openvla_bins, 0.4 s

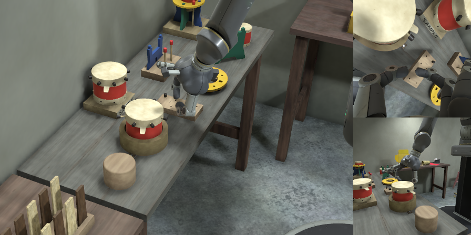R 1 -45 1683, -36 55 75, -21 -83 51, 15, tips 0 -20 158, 30 125 157, 0 18 160, -30 124 157. Camera 1021, 3 -81 -58

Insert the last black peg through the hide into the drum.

109 107 180 101 128 64 25 128 128 128 128 128 128 128 128 128 128 128 128
